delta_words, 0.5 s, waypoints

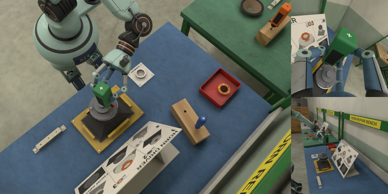R -134 723 322, -47 34 -82, -87 0 50, 42, tips 0 -39 147, 20 13 144, -21 12 144. Base. Camera 1909, 1 92 39, 100 -1 0

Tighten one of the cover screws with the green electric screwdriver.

R down 9 away 3 tipaway 0 close 15t500527491i495482494m507483493 B500500500
